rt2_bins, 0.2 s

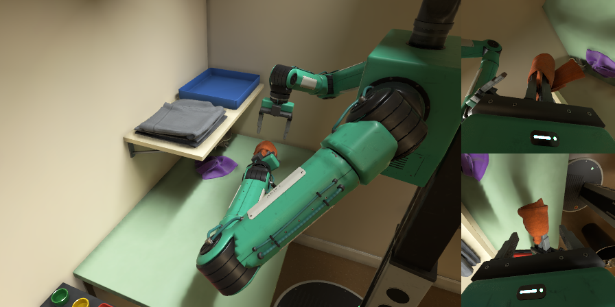R 432 -68 392, 1 20 -98, -96 -26 -7, 87. L 420 -18 321, 27 -95 -19, 70 32 -64, 8. Base. Camera 63 836 953, 43 -71 -56, -85 -53 2

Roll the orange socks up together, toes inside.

0 133 132 120 127 135 128 4 128 128 128 128 128 128 241 128 128 128
